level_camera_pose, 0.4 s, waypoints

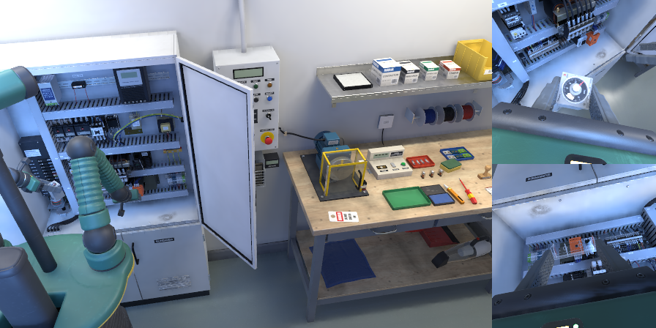R -591 1239 1375, -13 74 66, -98 0 -20, 74. L -898 1115 1327, 41 74 53, 78 2 -62, 48. Base. Camera 2259, -2 60 80, 100 3 0
R352810594487574566402500480074 L276779582541574553578502438048 B500500500

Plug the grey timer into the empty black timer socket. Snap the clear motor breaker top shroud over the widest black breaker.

R352810594487574566402500480069 L284773589528569567573530438038
